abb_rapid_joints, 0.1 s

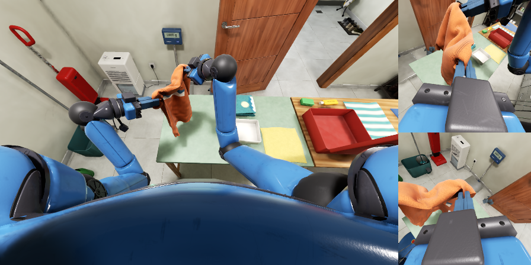R joints -22 30 125 13 -99 -34, 580 43 1280, 66 51 -55, 74 -55 39, 3. L joints 27 9 142 72 -105 -26, 448 176 1243, 54 -75 -38, -80 -60 6, 7. Torso joints 758. Base. Head 0 63. Camera 93 0 1663, 45 0 -89, 0 -100 0
T_ROB_R: MoveAbsJ [-22.3,30.4,125.3,13.0,-99.5,-33.8], vmax, fine, tool0;
T_ROB_R: g_MoveTo 3.2;
T_ROB_L: MoveAbsJ [27.3,8.6,142.1,71.7,-105.3,-26.4], vmax, fine, tool0;
T_ROB_L: g_MoveTo 6.5;
Set_torso [757.6];
Set_base [0.0,0.0,0.0];
Set_head [-0.1,63.1];

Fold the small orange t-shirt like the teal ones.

T_ROB_R: MoveAbsJ [-23.2,30.6,124.8,12.4,-99.1,-33.6], vmax, fine, tool0;
T_ROB_R: g_MoveTo 0.0;
T_ROB_L: MoveAbsJ [28.3,7.9,142.2,72.5,-105.2,-26.2], vmax, fine, tool0;
T_ROB_L: g_MoveTo 6.8;
Set_base [0.1,0.1,0.0];
Set_head [0.0,63.1];
